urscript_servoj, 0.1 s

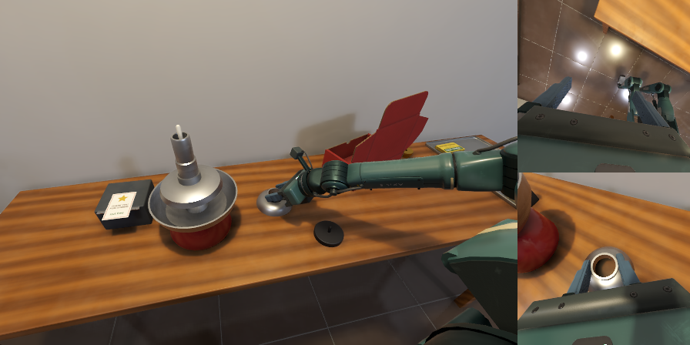R joints 74 68 -102 104 -128 19 30, 537 -280 43, 66 36 -66, 48 -88 1, 45. L joints 45 87 -19 106 95 -115 19, 342 471 269, 0 0 -100, 0 -100 0, 110. Torso joints 336. Base. Head -24 39. Camera 108 -35 515, 71 -32 -63, -41 -91 0
servoj([1.2933, 1.1895, -1.7851, 1.8083, -2.2274, 0.3313, 0.5190]) # right
rq_move(151) # right
servoj([0.7811, 1.5239, -0.3401, 1.8483, 1.6645, -2.0044, 0.3237]) # left
rq_move(0) # left
set_torso([0.336])
set_base([0.000, 0.000, 0.0000])
set_head([-0.4210, 0.6784])

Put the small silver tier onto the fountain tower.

servoj([1.3349, 1.2082, -1.7874, 1.8362, -2.1711, 0.3607, 0.4792]) # right
rq_move(173) # right
set_base([0.000, 0.000, -0.0001])
set_head([-0.4198, 0.6786])
